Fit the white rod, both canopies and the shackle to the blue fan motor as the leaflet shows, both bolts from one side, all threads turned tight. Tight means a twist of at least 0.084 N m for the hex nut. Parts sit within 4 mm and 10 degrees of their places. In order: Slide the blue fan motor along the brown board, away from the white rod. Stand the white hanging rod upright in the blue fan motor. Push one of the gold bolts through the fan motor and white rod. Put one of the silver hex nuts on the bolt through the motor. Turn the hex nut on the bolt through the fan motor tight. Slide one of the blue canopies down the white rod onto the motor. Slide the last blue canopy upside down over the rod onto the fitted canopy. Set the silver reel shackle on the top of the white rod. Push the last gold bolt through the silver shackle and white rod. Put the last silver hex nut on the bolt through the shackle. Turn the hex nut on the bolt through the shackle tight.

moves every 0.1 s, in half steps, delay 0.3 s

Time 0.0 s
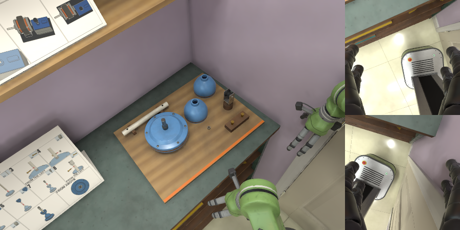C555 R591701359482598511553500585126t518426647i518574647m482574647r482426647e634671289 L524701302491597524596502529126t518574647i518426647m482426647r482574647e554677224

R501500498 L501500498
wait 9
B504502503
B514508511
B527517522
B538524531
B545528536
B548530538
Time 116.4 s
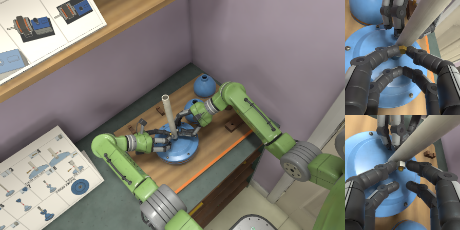C555 R481706375420558484448447567013t518484646i518514646m482513646r482486645e578684326 L470707364579552533556461427007t518511646i518489646m482496645r482505644e474663288

Ri500499500m500495500r500504500 Li503541471
Ri500500499m500495500r500505500 Li503541471
Rm500495500 Li503541471
Rr500504500 Li503541471
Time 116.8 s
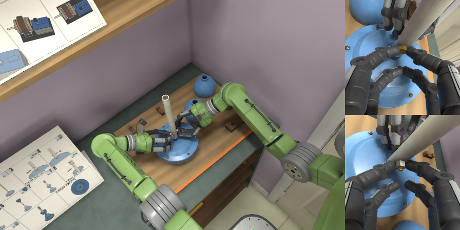C555 R481705375420558484448447567014t518482646i518512647m482510647r482489646e578685326 L470707364579552533556461427007t518511646i518489646m482496645r482505644e474663288

Rt500507498i500490496m500490495r500509496 Lt500471482i503541471
Rt500517493i500475487m500476485r500524486 Li503541471
Rt500526486i500463476m500464473r500536474 Li503541471
Rt500527485i500461473m500462470r500538471 Li503541471
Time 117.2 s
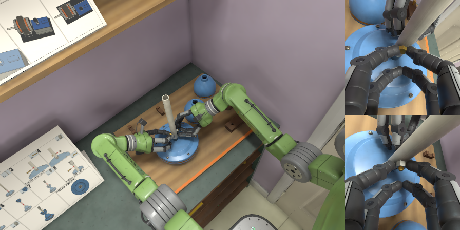C555 R481706375420558484448447567014t518482646i518512646m482506647r482492647e578685326 L470707364579552533556461427006t518511646i518489646m482496645r482505644e474663288

Ri500460472r500538471 Li503541471
R503498498499500498500m500462471 Li503541471
R503498498493500495500 L502500496501500502500i503541471
R503498498488498491500 L500500497505500503500i503541471
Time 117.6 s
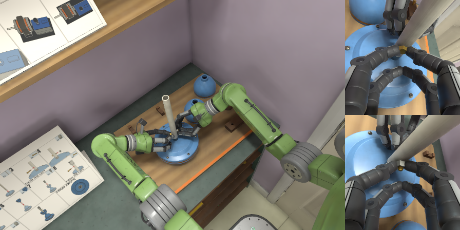C555 R481706375420558484449447567007t519487645i518509645m482504645r482495645e578685326 L470707364579552533556461427006t517511646i518489646m482496645r482505644e474663288

R503498498480498485500 L502500499508500507500i502541471
R503498498474500480500 L502500499510500510500i502541471
R503498498471500477500 L502500499513500510500i502540471
R503498498470498475500 L500500497513500510500i502541471
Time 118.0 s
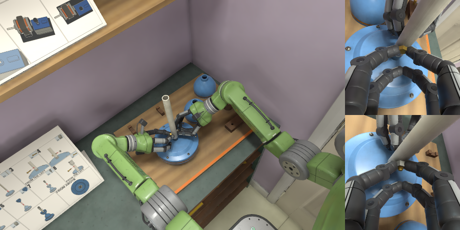C555 R481706375423560480446454571006t519487645i518509645m482504645r482494645e577683327 L470707364578553534557464426006t517511646i518489646m482496645r482505644e475664288

R503496498471498477500 L500500497513500510500i502541472
R503496498475500481500 L500500500512500509500i502541471
R503496498482500486500 L500498500508500507500i502541471
R503496498488498491500 L500498497505500503500i502541471
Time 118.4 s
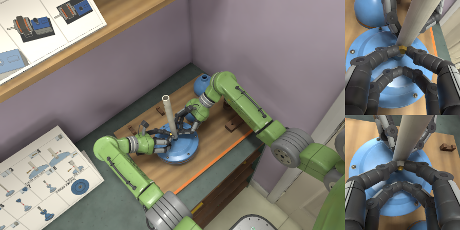C555 R481706375434567466441480578006t519486645i518509645m482504645r482494645e571677335 L470707364574555539559475424006t518511646i518489646m482496645r482505644e477667285

Li502541471
Li502541471
Li502541471
Lt500472483i502541471
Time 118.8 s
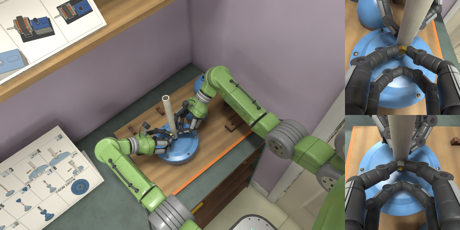C555 R481706375440568458439495579006t518486645i518509645m482504645r482494645e567673340 L470707365572555542560481422006t518511646i518489646m482496645r482505644e479669283

R503496498499500498500 Li502541471
R503496498492500493500 Li502541471
R505498496484498490500 Li502541471
R503498495476498483500 Li502541471
R502496496470498478500 Li502541471
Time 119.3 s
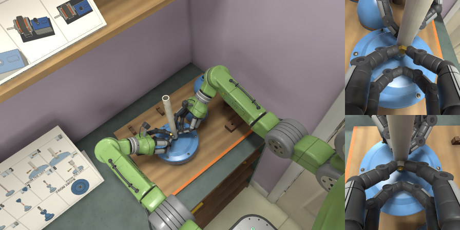C555 R482706374441569458440497580006t518486645i518509645m482504645r482494645e567672340 L470707365572555542560481422006t518511646i518489646m482496645r482505644e479669283

R502496496467498475500 Li502541471
R503496495470498478500 Li502541471
R503496495476500483500 Li502541471
R503496495486500488500 Li502541471
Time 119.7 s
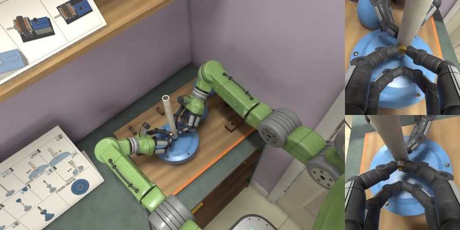C555 R482706374450567444441521578007t518486645i518509645m482504645r482494645e562666347 L470707365572555542560481422006t518511646i518489646m482496645r482505644e479669283

R503498495493498495500 Li502541471
Rt500522488 Li502541471
Rt499519489i500461471 Li502541471
Li502541471
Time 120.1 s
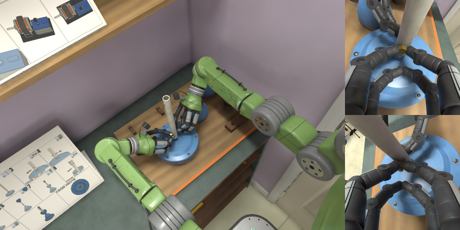C555 R482705374457563435445539574001t519491643i518508645m482504645r482494645e557659353 L470707365572555542560481422006t518510646i518488646m482496645r482505644e479669283

Rt500512494i500474485m500475485r500525485 Li502541471
Rt500502499i500495498m500495498r500505498 Li502541471
Rt500499500i500501500m500501500r500499500 Li502541471
Rt500499500i500501500m500501500r500499500 Li502541471
Rt500498500i500501499m500501499r500499499 Li502541471
Rt500497500i500501499m500502499r500498499 Li502541471
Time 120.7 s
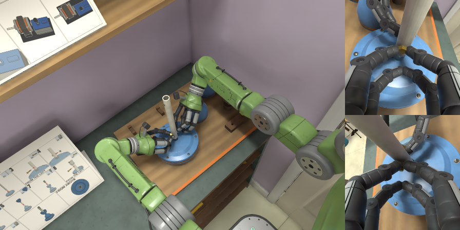C555 R482705374458562434444539573003t519491643i518510646m482505646r482493646e556659354 L470707365572555542560481422006t518510646i518488646m482496645r482505644e479669283

Rt499492502i500507500m500508500r500492500 Li502541471
Rt499489503i500508501m500512501r500490501 Li502541471
Rt499488503i500508501 Li502541470
Rt500495502i500503501r500495501 Li503541470
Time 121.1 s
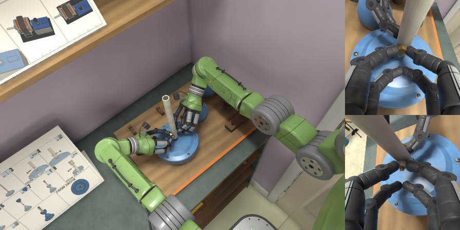C555 R482705374458562434444539573009t519487643i518513645m482507645r482491645e556659354 L470707365572555542560481422006t518510646i518488646m482496645r482505644e479669283

Rt500501501 Li503541470
Rt500504500i500499500m500502500 Li503541471
Rt500504500 Li503541470
Rt500502500 Li503541470
